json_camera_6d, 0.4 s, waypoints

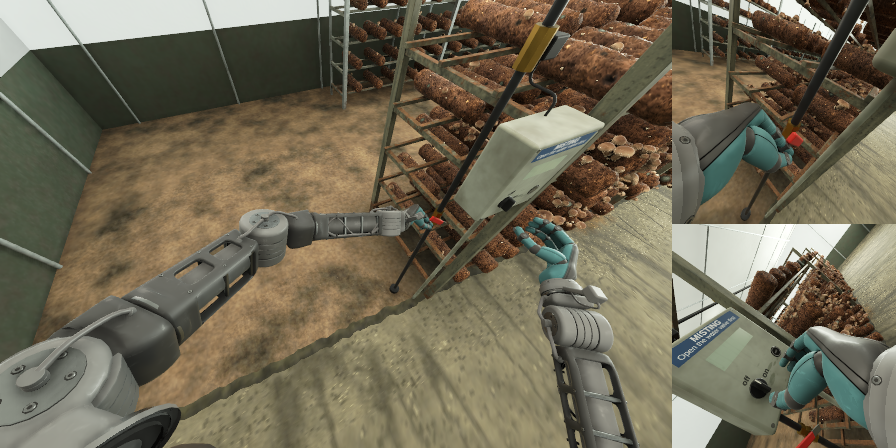R 464 9 539, -40 -74 55, 92 -32 24, 43, tips 15 18 124, 21 76 126, 4 76 125, -12 77 122. L 326 4 792, 77 48 42, -14 76 -63, 0, tips 14 -41 124, 21 -50 125, 4 -49 125, -12 -51 122. Base. Camera 1487, 0 -59 -81
{"right": {"position": [0.464, 0.009, 0.539], "rotation": [-0.001, -0.594, -0.804, 0.917, -0.321, 0.236], "gripper": 0.043, "thumb": [0.015, 0.018, 0.124], "index": [0.021, 0.076, 0.126], "middle": [0.004, 0.076, 0.125], "ring": [-0.012, 0.077, 0.122]}, "left": {"position": [0.326, 0.004, 0.792], "rotation": [0.621, -0.429, -0.656, -0.137, 0.764, -0.630], "gripper": 0.000, "thumb": [0.014, -0.041, 0.124], "index": [0.021, -0.050, 0.125], "middle": [0.004, -0.049, 0.125], "ring": [-0.012, -0.051, 0.122]}, "base": [0.000, 0.000, 0.000]}

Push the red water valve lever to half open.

{"right": {"position": [0.446, -0.025, 0.553], "rotation": [-0.004, -0.594, -0.805, 0.918, -0.322, 0.232], "gripper": 0.030, "thumb": [0.015, 0.023, 0.124], "index": [0.021, 0.067, 0.126], "middle": [0.004, 0.068, 0.125], "ring": [-0.012, 0.069, 0.122]}, "left": {"position": [0.332, 0.000, 0.785], "rotation": [0.619, -0.426, -0.660, -0.141, 0.766, -0.627], "gripper": 0.000, "thumb": [0.014, -0.043, 0.123], "index": [0.021, -0.048, 0.125], "middle": [0.004, -0.049, 0.125], "ring": [-0.012, -0.051, 0.122]}, "base": [0.000, 0.000, 0.000]}
